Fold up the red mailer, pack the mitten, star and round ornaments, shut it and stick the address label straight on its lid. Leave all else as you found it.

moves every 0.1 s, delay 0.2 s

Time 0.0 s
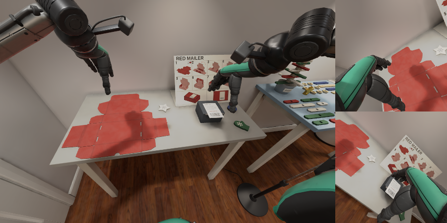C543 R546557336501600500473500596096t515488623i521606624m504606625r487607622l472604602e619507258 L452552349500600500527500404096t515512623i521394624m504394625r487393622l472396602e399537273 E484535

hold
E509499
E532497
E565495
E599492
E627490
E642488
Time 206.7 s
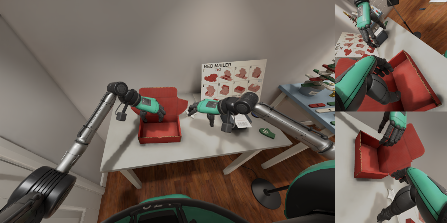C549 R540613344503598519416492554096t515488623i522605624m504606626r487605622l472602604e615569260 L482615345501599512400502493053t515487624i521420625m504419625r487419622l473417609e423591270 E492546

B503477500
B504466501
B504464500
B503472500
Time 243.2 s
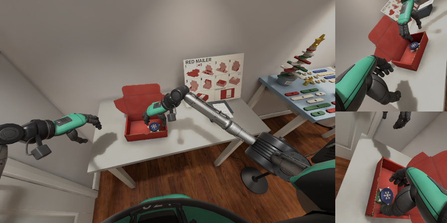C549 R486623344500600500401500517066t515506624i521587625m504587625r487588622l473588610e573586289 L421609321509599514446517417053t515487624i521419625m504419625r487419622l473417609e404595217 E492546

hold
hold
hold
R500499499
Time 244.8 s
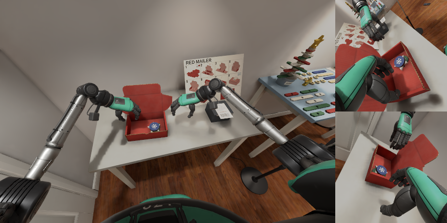C549 R522620358486599498402486515066t515506624i521587625m504587625r487588622l473588610e590581285 L456620350498600509403500477046t515484624i521422625m504422625r487422622l472420609e411589265 E492546

R503508540500500499500 L504541500
R495510542500500497500 L500541499
R490510539500499496500 L500537499
R481510528500498495500 L499527500
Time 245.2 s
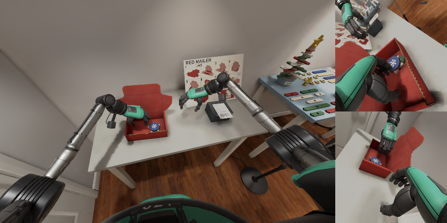C549 R531622372483598497403483514066t515506624i521587625m504587625r487588622l473588610e584578294 L462636352497599510402500479046t515484624i521422625m504422625r487422622l472420609e417592266 E492546

R472509517500497495500 L500517500
R467509506501496494500 L500513499
R469507500501496494500 L499514498
R481505499 Li500498501
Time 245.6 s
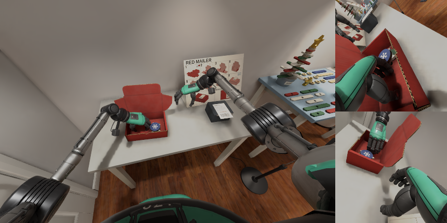C549 R525627384487599495401488512066t515506624i521587625m504587625r487588622l473588610e567569306 L463647352498599510402501479046t515484624i521424625m504423625r487422622l472420609e420594265 E492546

L498514499i500497501
hold
Li500496501
hold
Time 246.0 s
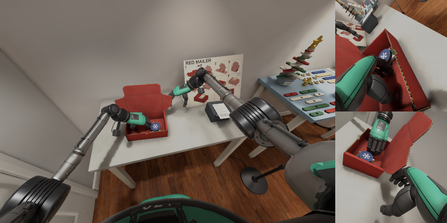C548 R517628385493600495401493508066t515506624i521587625m504587625r487588622l473588610e560568309 L463647353499599511402501479046t515485624i521425625m504422625r487422622l472420609e420594266 E492546

Lt501498501i500495501
R499502504
Li501494501
R498501504
R499501503 L498515498i500494501
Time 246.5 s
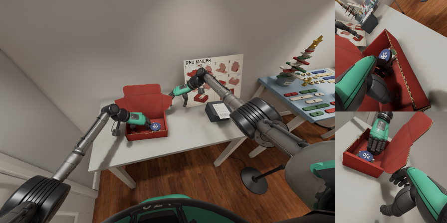C548 R517629385493600496401493509066t515506624i521587625m504587625r487588622l473588610e560568309 L463647353499599511402501479046t515484624i521424625m504422625r487422622l472420609e420594266 E492546

Li500493501
hold
R498501499500499499500
R495500492500497497500
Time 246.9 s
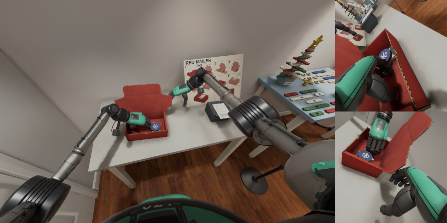C548 R516629385493600496401493509066t515506624i521587625m504587625r487588622l473588610e559567310 L463647353498599511402501479046t515484625i521424625m504422625r487422622l472420609e420594266 E492546

R495500484499497497500 Li500492501
R497501477499498498500 Li500492502
R500502472
R500502469e533519478
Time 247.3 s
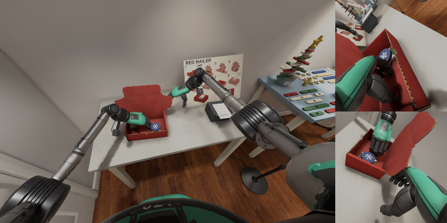C548 R515628382496600496400496506066t515506624i521587625m504587625r487588622l473588610e562570307 L463647353498599511402501479046t515484625i521424625m504422625r487422622l472420609e420594266 E492546

R499501468 Li501491501
R497501468 Li501490501
R494501472i501500500
R491501476
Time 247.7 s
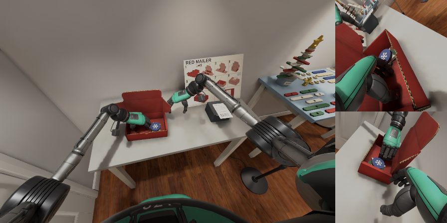C548 R515628369497600496400497506065t515506624i520586625m504587625r487588622l473588610e575578298 L463647353499599511402502479045t515484625i521424626m504422625r487422622l472420609e420594266 E492546

R488501482499497499500m501501500 Li501489500
R486503489499493496500 Lt501500500
R488505497500493495500m501501500 Li500489500
R493510501500496497500 Li500489500
